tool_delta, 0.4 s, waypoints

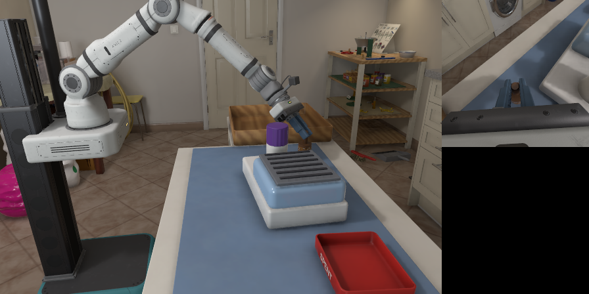R 249 349 975, 55 69 -46, -64 0 -77, 14. Base. Camera 444, -1 37 93, 100 4 0

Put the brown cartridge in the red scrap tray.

R583509434500500500486
